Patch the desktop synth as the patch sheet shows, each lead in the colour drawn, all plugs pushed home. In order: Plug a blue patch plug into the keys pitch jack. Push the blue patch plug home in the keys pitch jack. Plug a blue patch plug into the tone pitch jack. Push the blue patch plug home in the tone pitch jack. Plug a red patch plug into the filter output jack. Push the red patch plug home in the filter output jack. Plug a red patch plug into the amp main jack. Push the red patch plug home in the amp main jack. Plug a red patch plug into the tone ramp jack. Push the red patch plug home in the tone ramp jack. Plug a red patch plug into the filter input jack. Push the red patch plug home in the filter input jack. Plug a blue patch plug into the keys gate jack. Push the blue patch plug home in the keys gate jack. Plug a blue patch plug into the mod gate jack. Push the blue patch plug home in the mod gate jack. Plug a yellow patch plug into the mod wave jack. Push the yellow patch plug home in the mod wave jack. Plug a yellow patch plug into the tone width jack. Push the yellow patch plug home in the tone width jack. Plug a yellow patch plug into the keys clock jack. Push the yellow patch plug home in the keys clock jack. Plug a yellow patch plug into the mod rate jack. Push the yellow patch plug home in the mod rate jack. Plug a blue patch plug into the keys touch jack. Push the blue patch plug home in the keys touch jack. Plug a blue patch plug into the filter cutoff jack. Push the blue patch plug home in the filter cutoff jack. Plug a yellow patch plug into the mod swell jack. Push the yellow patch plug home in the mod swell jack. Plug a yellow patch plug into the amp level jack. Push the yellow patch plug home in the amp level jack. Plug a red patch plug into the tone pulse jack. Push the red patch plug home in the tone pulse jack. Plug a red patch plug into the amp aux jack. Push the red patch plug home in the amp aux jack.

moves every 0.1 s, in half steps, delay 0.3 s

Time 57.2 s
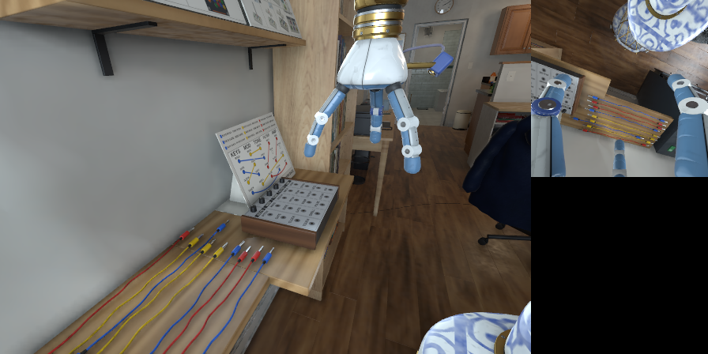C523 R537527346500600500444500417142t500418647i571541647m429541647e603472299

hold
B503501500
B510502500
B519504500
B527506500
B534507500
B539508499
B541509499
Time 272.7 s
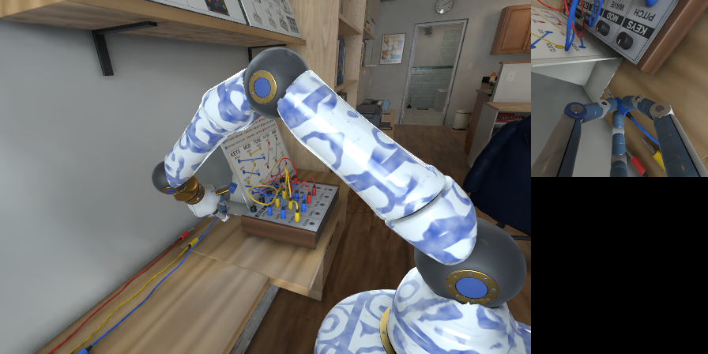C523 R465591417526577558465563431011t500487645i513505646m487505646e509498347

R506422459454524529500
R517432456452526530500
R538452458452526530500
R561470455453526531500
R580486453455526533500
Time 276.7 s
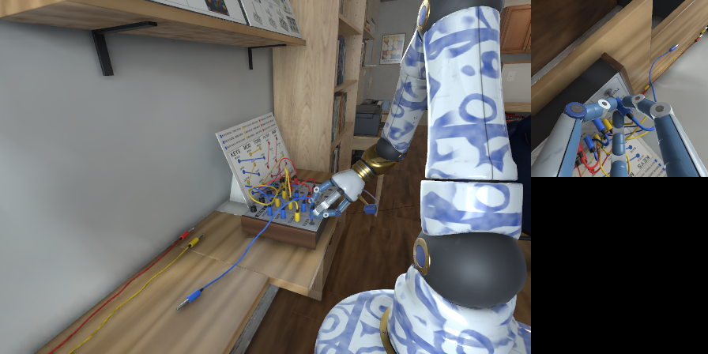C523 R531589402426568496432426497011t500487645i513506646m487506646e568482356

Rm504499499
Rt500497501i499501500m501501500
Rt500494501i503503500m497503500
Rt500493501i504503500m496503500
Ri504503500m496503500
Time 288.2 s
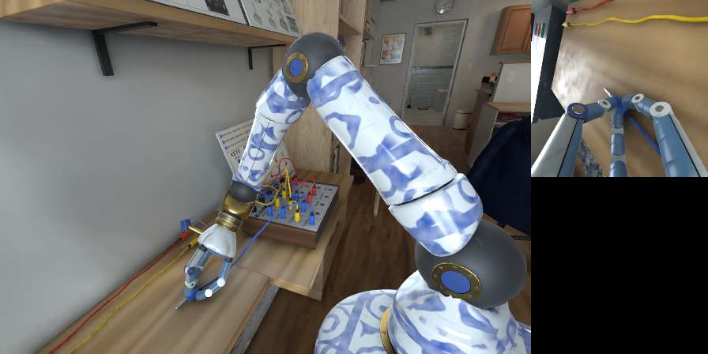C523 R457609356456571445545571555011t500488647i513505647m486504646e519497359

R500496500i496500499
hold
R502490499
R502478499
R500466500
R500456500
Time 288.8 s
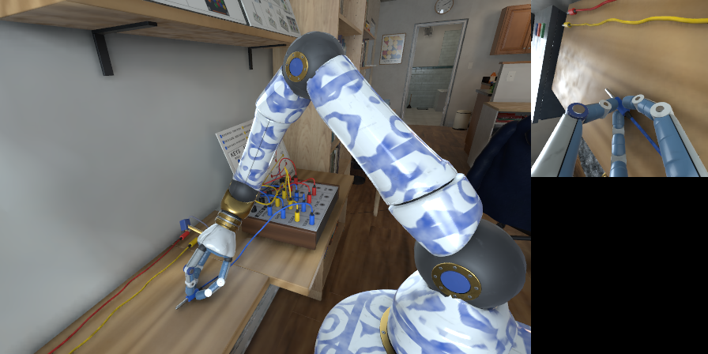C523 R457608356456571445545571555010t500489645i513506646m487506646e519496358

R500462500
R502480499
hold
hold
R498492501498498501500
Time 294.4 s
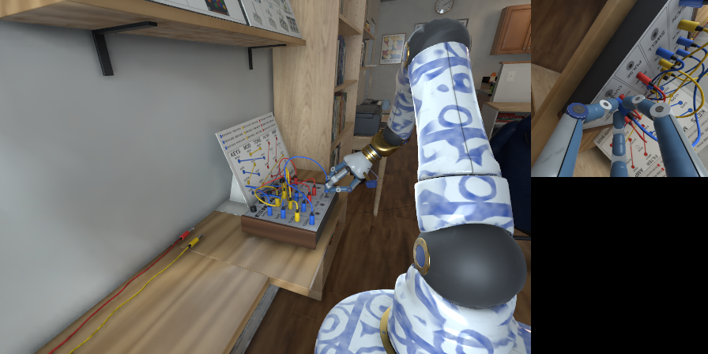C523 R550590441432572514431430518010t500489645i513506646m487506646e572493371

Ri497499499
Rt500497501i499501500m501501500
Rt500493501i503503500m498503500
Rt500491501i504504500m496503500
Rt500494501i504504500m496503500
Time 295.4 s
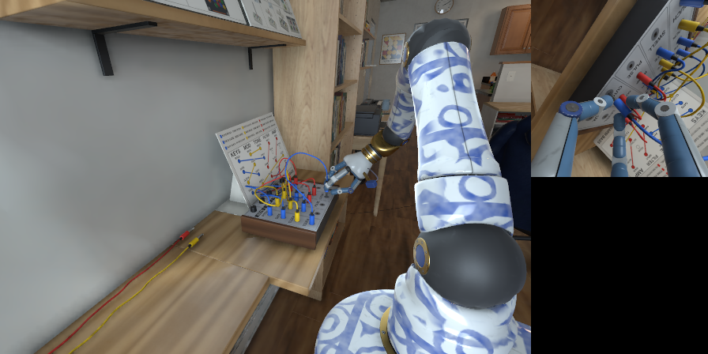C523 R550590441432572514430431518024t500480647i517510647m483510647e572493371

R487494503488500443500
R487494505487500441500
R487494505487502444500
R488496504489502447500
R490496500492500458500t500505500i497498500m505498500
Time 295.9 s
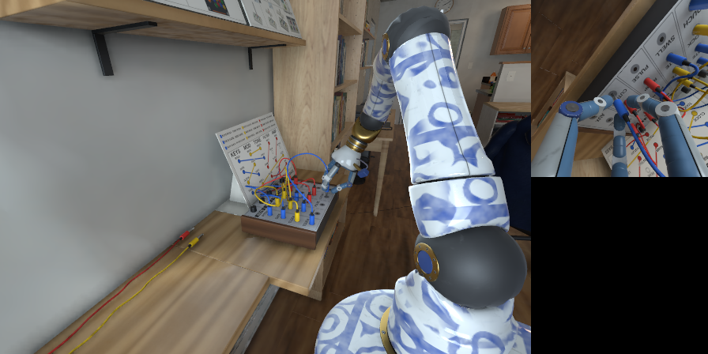C523 R548589441466594507409466522024t500480647i517510646m483510647e555489367

hold
Rt500505500i497497501m505497500
R501500502499500498500t500505500i496497501m505497500
Rt500505500i496497500m505497500
Rt500501499i494497499m501499499
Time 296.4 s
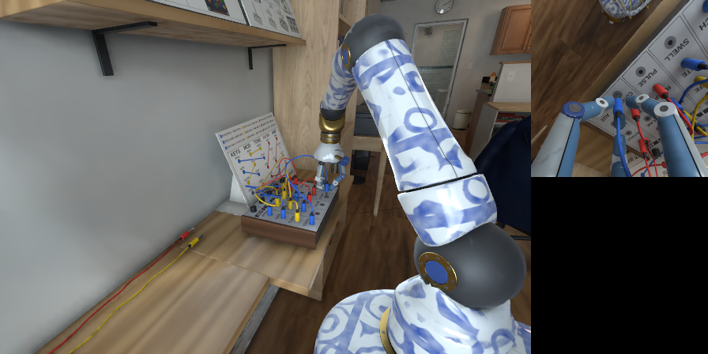C523 R547588441499600500403499524016t500484647i515509646m486508647e544491367

Rt500504498i495497497m506496497
Rt500517491i480489487m521488486
Rt500525485i472484478m530483476
Rm529483477
R499502498t500522486
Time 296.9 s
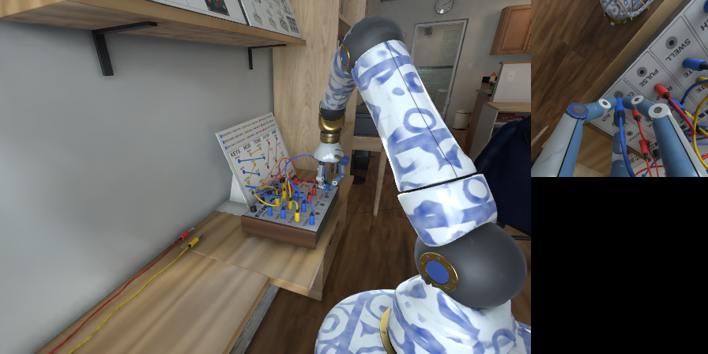C523 R547588442500600500403500524010t500487647i511506647m489506647e544491367

R500508500
R500514500
R500522500t500524484i470483475m531481473
R500528500t500527482i467481471m534479469
R500532500t500530479i464480467m536478465
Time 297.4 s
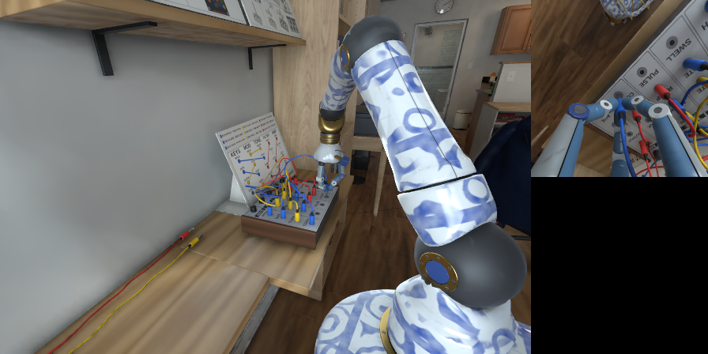C523 R547589442500600500403500524007t500489646i511506646m490507647e543492368

R499532498
R499534498
R500526500
R497520500
hold
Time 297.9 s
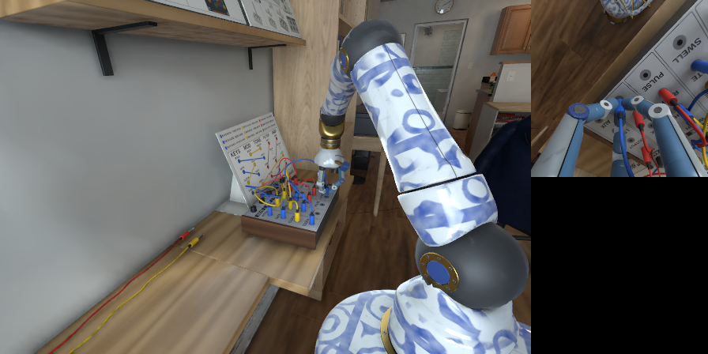C523 R548594441500600500403500524006t500489646i510506646m490506646e543493369

hold
R498510501500500500500
R498500501t500523485i471484477m529483476
R498500501t500508496i489494494m511493494
Rt500499500i499500500m500500501
R500500500i500501500m499501500
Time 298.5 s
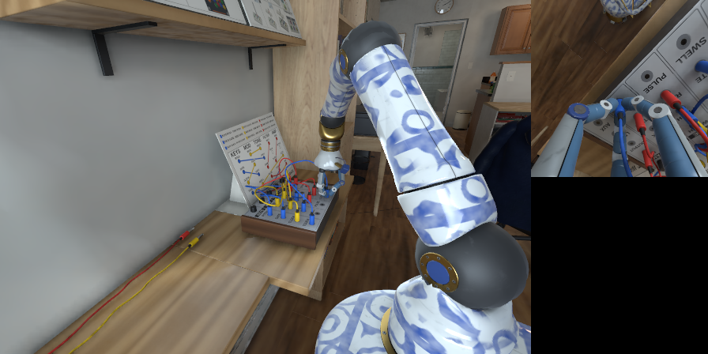C523 R548594441500600501403500524006t500489646i510506646m491506646e543493369

Rt500499499i501501499m499501499
Rt500499499i501501499m499501499
Rt500495500i504503500m495503500
Rt500493500i506504500m493504500
Ri504503500m495502500
Rt500498500i502502500
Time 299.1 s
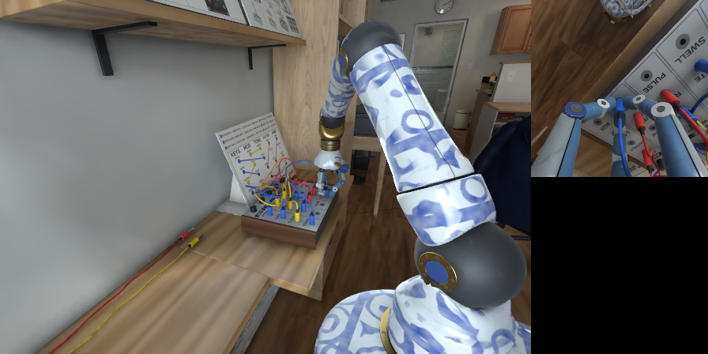C523 R548594441500600501403500524015t500484646i514507646m487508646e543493369

Rt500499501i501501501
R503494500501500504500
R503488500503500510500m499501500
R506482498506500521500
R509478498507500532500
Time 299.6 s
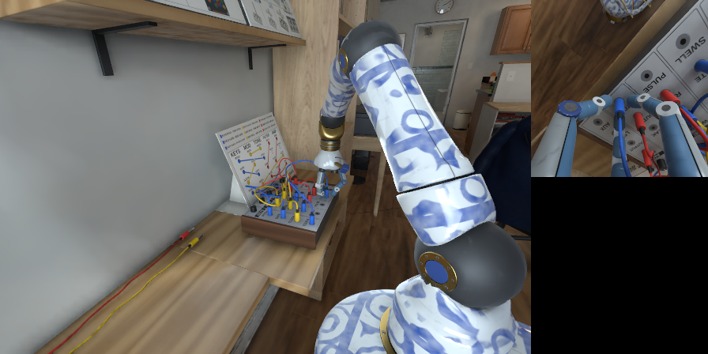C523 R548593442497600501403497524026t500479647i518511647m482510646e544492369

R513474497509498544500
R515472496511498553500
R518468496510500555500
R522464496511500553500
R532448493511500543500
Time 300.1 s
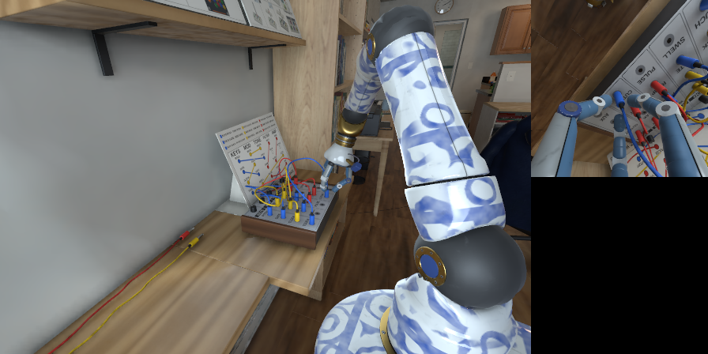C523 R549587441467594508409466522027t500479647i518511647m481511646e558488366

R543430487506500531500
R548410480504498518500
R547396476501498507500
R542388472493496501500
R529392469484494500500
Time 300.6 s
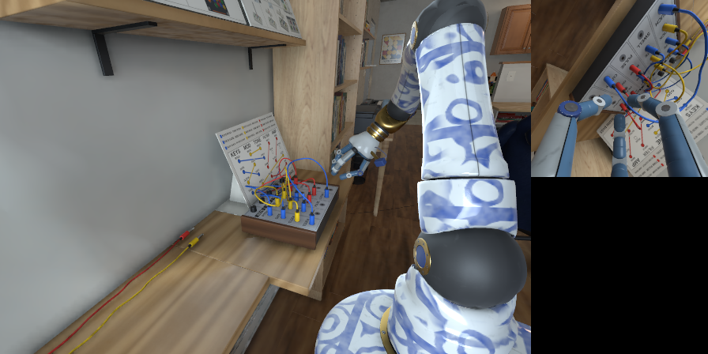C523 R558570439438577514425437519027t500479647i518511647m481511646e571485361

R502412463478492497500
R472434458471490495500
R435464452468488495500
R406488449466488496500
R391500446471490495500
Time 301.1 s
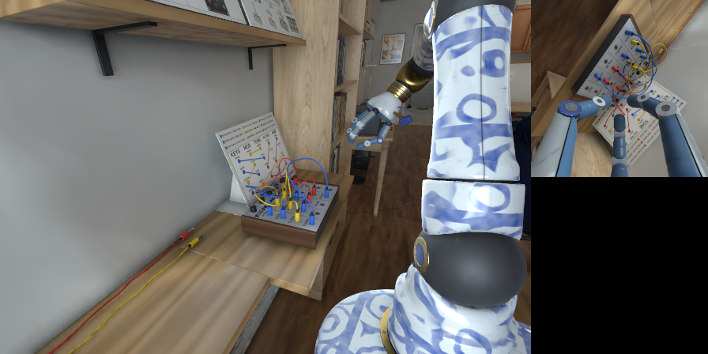C523 R561545429439579500423441524027t500479647i518511647m481511646e570481354

R384502443475490494500
R385502440483488491500
R386504442492486486500
R383504442505478483500
R383504442517470479500
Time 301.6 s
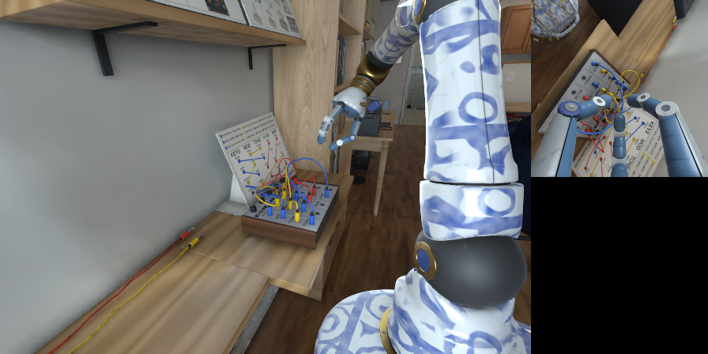C523 R533544413446580475417453529027t500479647i518511647m481511646e561478349

R384512446528464478500
R386522455534458478500
R386536468536456477500
R385548476537454476500
R388556484539454475500
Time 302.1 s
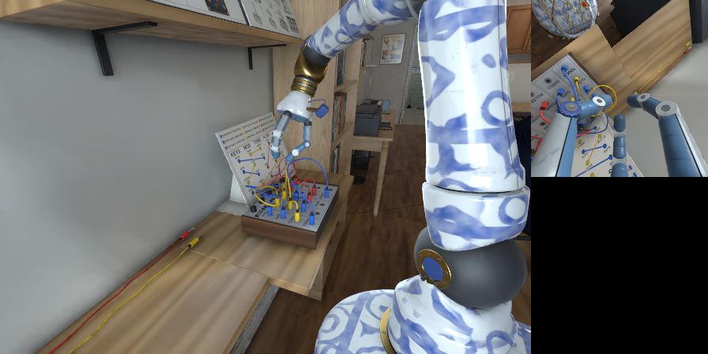C523 R502548399470593478405468495027t500479647i518511647m481511646e553475339

R390560487541456475500
R395562489542458472500
R396560487542458469500
R399560488541460468500
R403560490540460466500
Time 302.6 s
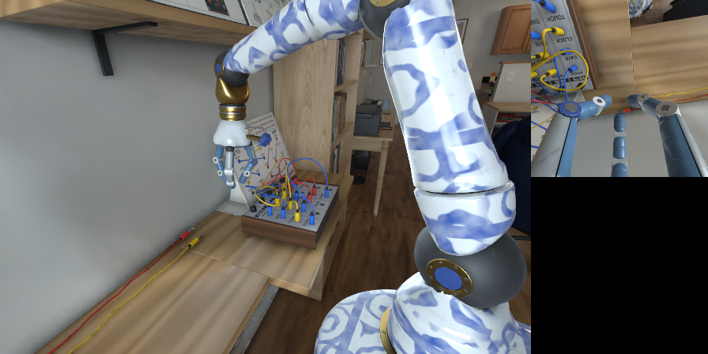C523 R472563394499600507414502449027t500479647i518511647m481511646e536480342

R409562490540462464500
R420566492539466462500
R438572493537468463500
R458578495531472465500
R480578498525480473500
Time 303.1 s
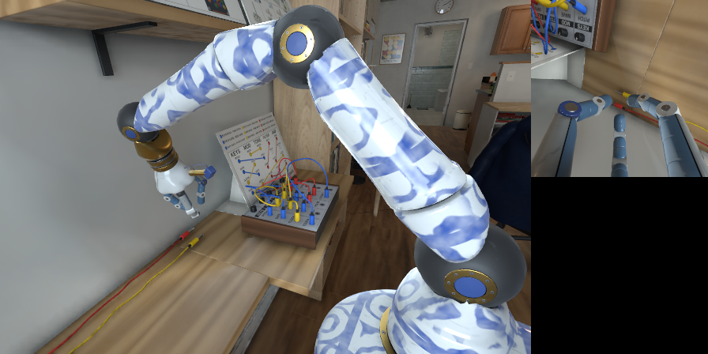C523 R445581392522585548450552431027t500479647i518511647m481511646e507496341

R494570502516488482500
R502550503510496490500
R502530503
R501514502
hold
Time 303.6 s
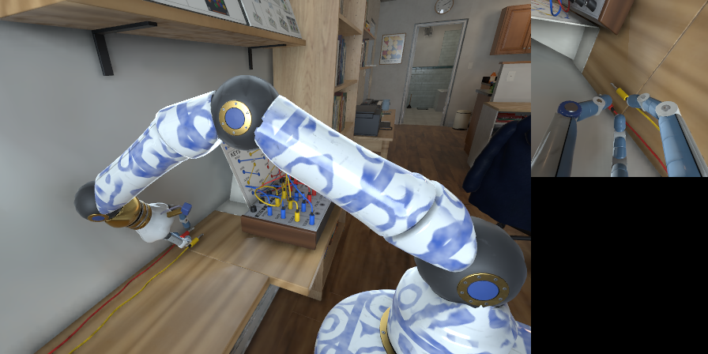C523 R441597391529571564470570435027t500479647i518511647m481511646e492512336

hold
hold
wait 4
R503506513500498500500
R505512526
R507518535
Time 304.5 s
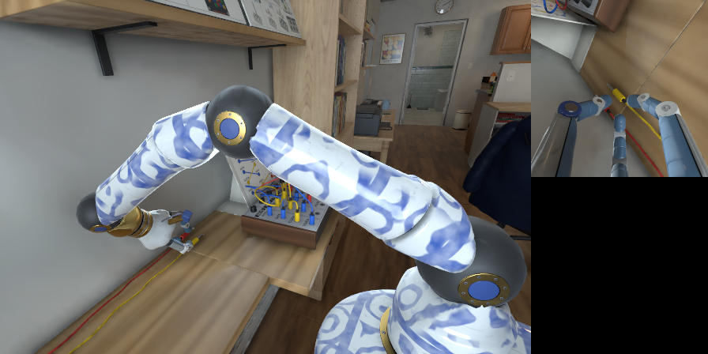C523 R441599391530571564470571436027t500479647i518511647m481511646e492513336

R507520538
R506522531
R505522519500498500500
R503522510
R502522503
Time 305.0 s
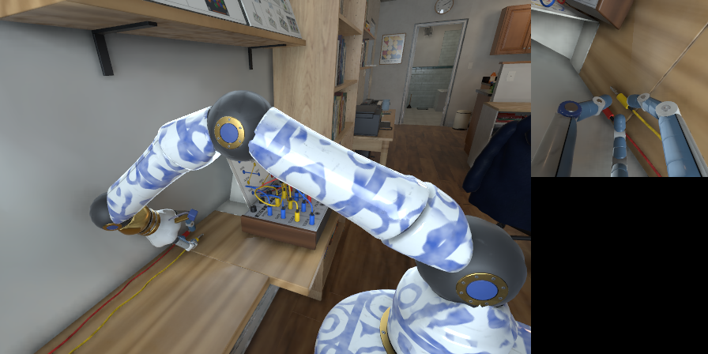C523 R443604400529571564471571436027t500479647i518511647m481511646e491516340

R502518499
R500514497
R500512500
Rt500504500i498502501m502503501
Rt500506499i494501501m506501501
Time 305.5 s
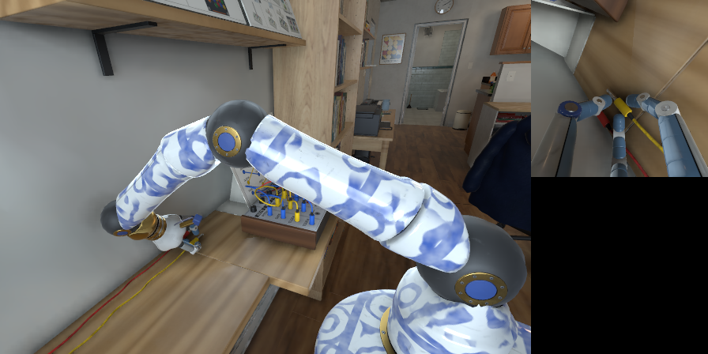C523 R443608401529570565471571436025t500479647i518508646m481508646e490519340

Ri496502501m509499501
Rt500505500i495502501m504502501
Rt500504500i495502501m504502501
Rt500504500i500504501m499505501
Rt500502499i496502499m505502499
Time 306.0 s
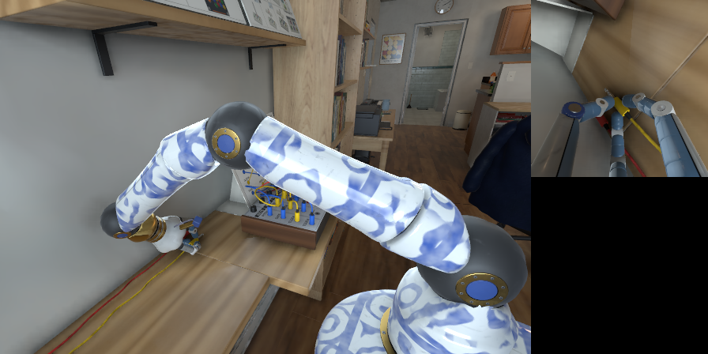C523 R443609401529571565471571435013t500484646i514504646m486504646e490519340

Ri496502498m505501498
Rm505501499
R501502502
R501500502
R501500502
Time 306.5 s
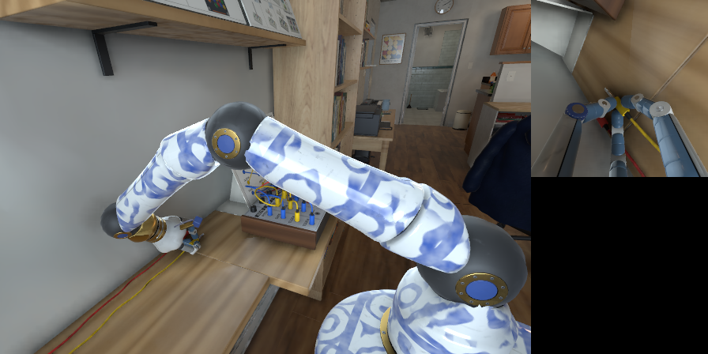C523 R443609401529571565472571435011t500487646i513504646m487504646e490519340

R501498502t500501499
R504492499
R510486497t500501499
R518474491
R526466487
R527464486
R523470490
R513482495
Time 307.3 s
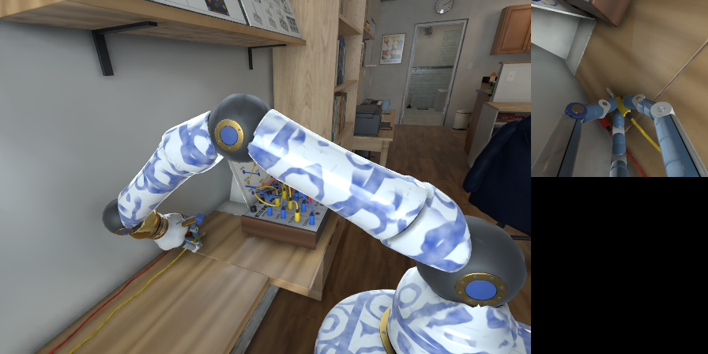C523 R446605400528571565472571435011t500488645i514506646m487505646e493512339

hold
hold
hold
R503494498
R508486497498502501500
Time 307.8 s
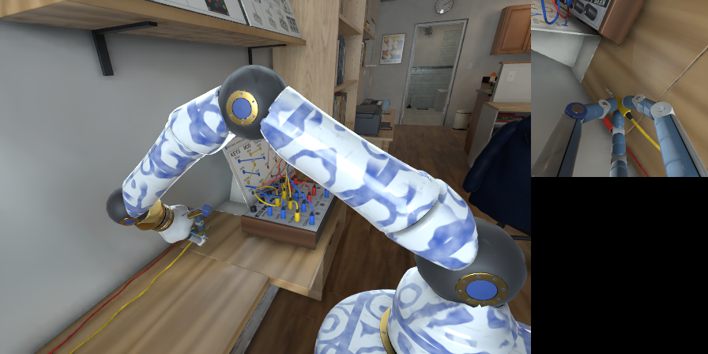C523 R450600398528571565472571435011t500488645i514506646m487505646e496508338

R517470492493504508500
R525458490487508515500
R537450486479514524500
R549448482471518531500
R562454479465524533500
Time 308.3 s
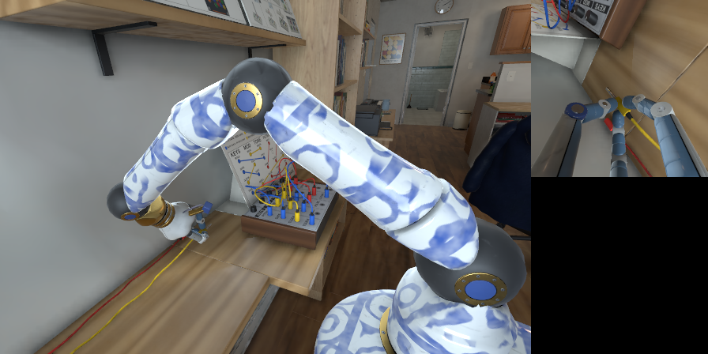C523 R453595397527574562467567434011t500488645i514506646m487505646e502501338

R572464479460526534500
R577472478459528535500
R584476475458530533500
R589478474456532532500
R587478475455532530500
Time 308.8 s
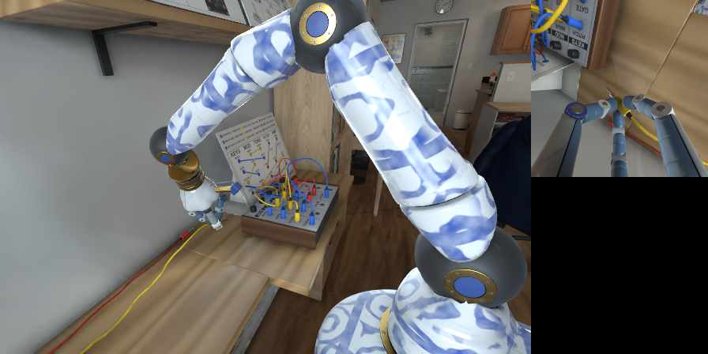C523 R468585391511594533438533428011t500488645i514506646m487506646e528483340

R590476475457534529500
R596476473455536527500
R599478471455536527500
R599478471455536527500
R604476467457536529500
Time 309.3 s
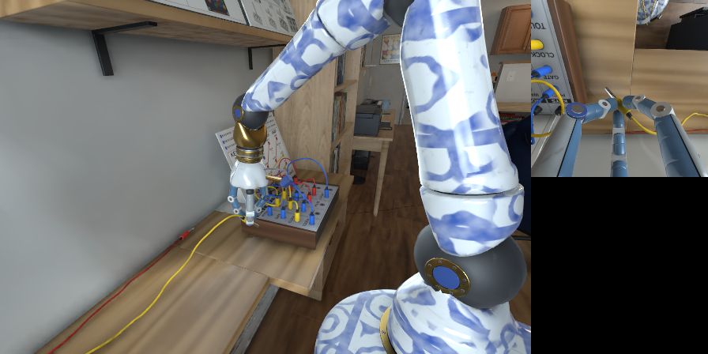C523 R492579382487599495415486449011t500488645i514506646m487506646e550474334

R608474466458536528500
R607476472463534527500
R604478484468530527500
R594484510481522525500
R584490539496514521500
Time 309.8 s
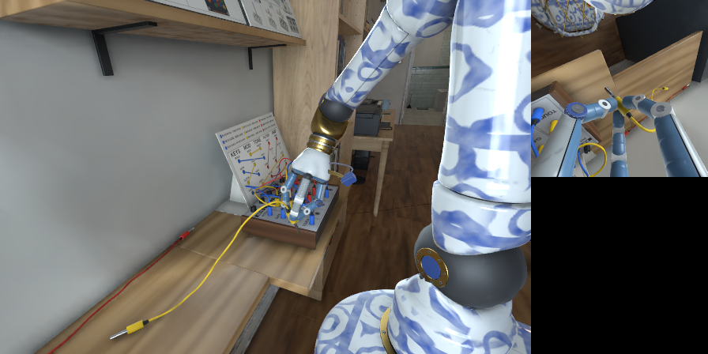C523 R519572373455584469413451491011t500488645i514506646m487506646e561472326

R573494570510512515500
R560498593520512510500
R546500601528512506500
R530502603532512505500
R504506599532512505500
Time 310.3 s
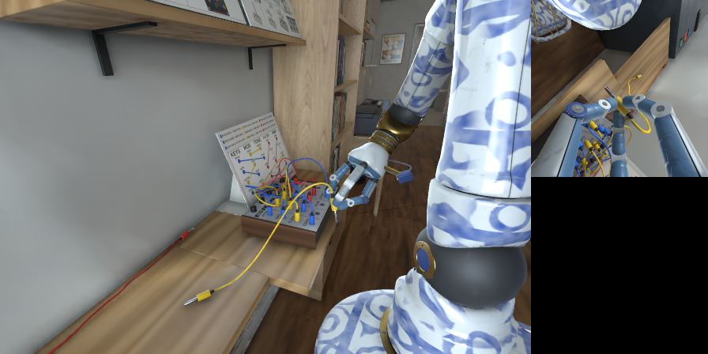C523 R541568383434571475425434509011t500488645i514506646m487506646e565474337

R479512590528512506500
R463526570519510505500
R461538551512506503500
R471546531508504501500
R487548515
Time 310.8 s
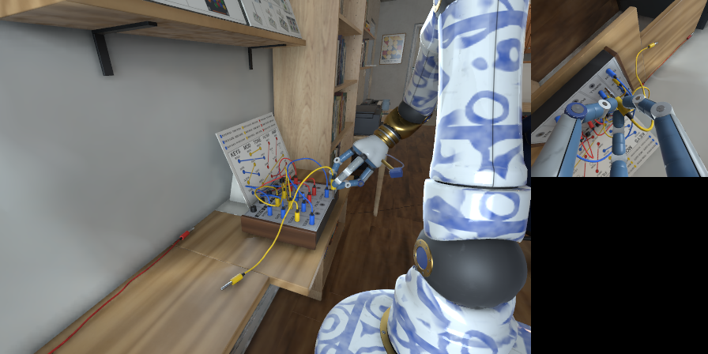C523 R543570409429570500430429499011t500488645i514506646m487506646e566478348

R494536505
R498522501
R500510500
hold
hold
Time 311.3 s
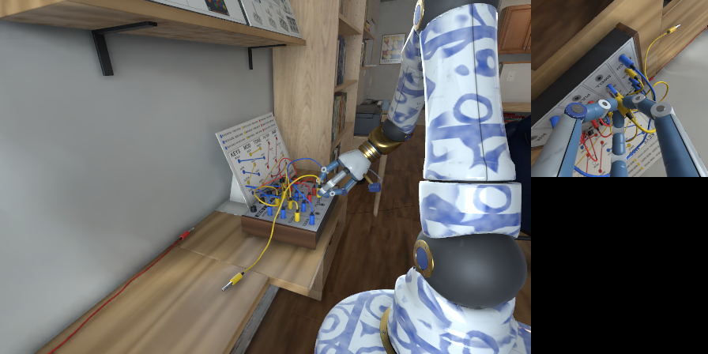C523 R538581415428569505430428497011t500488645i514506646m487506646e566481355

hold
hold
R500508500501500502500
R499518498
R498522501
R498522501500500503500
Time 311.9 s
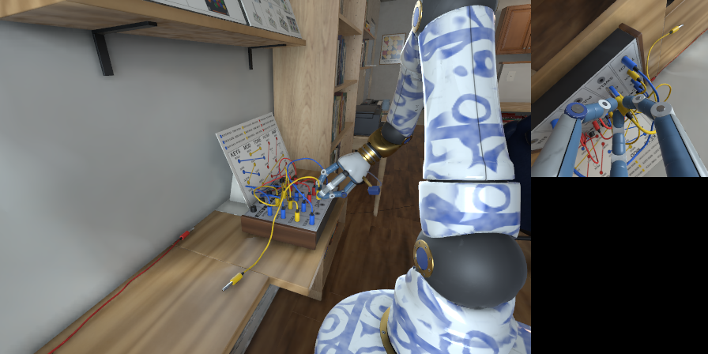C523 R538582415428570505430428497011t500488645i514506646m487506646e566481356

R500520500
R502520499
R500516500
R500512500
R500508500
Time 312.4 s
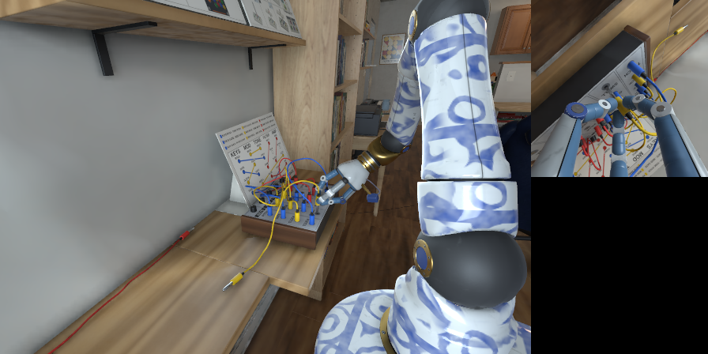C523 R537588415427568505432427496011t500488645i514506646m487506646e567484360

hold
hold
hold
Rm504499498
Rt500497501i499500500m501501499
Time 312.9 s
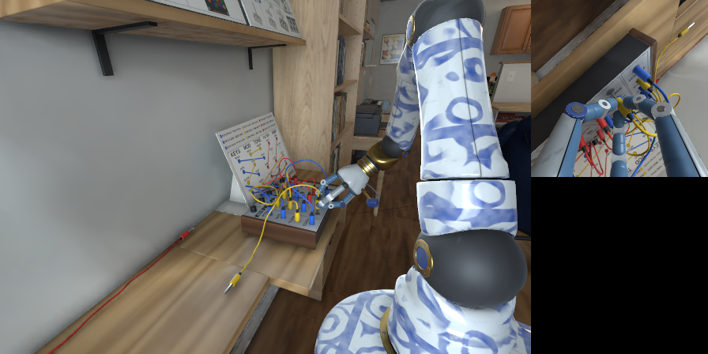C523 R538590415427568505432427496011t500488645i513507646m487506646e567485361

Rt500494501i502502500m497503500
Rt500493501i504503500m496503500
Rt500495501i504503500m496503500
Ri502502501
R497498500499500493500m499501500
R494496499498500481500
R492496499498500468500
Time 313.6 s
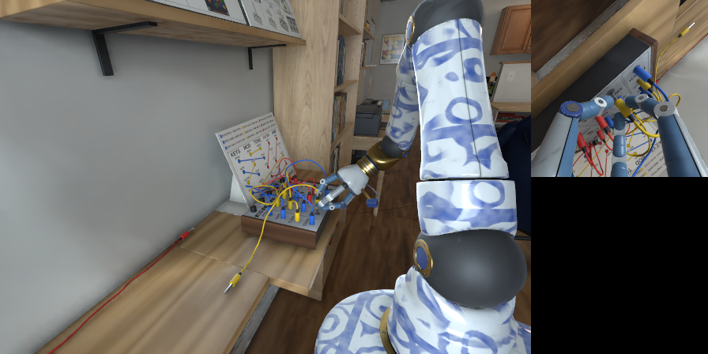C523 R537590415427568505432427496023t500481646i517510646m483510646e567485361

R492494499497500457500
R490494500496500452500
R488494501496502452500
R488494501496502450500
R490494500496500450500
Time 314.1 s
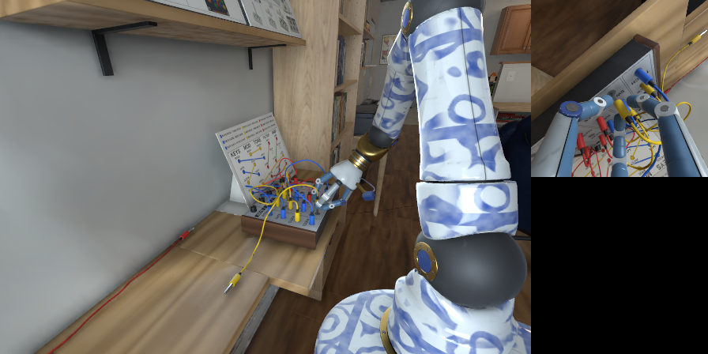C523 R536589415447585503415447497024t500480647i517510647m483510646e559480353

R490494500496500452500
R491496502497500457500
R493498501498500468500t500505500i496497500m503498500
R494500499499500483500i495497500m504498500
R500500500t500505500i495497500
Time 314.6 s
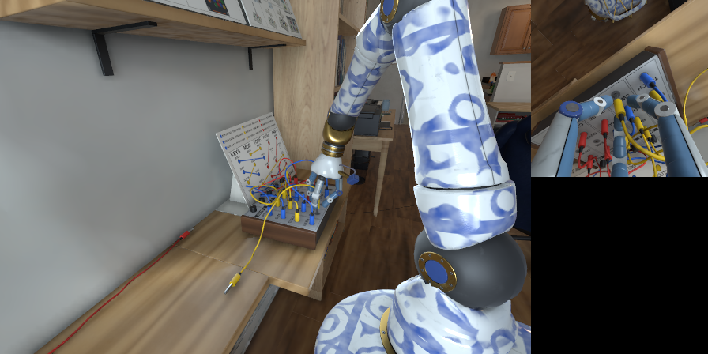C523 R535588415489599501401489499024t500480647i517510647m483510646e548479348

Rt500505500i495497499m504498500
Rt500505499i495497499m504498500
Rt500500499i495497499m504497500
Rt500504498i495497498m504497498
Rt500517491i481489486m518489487
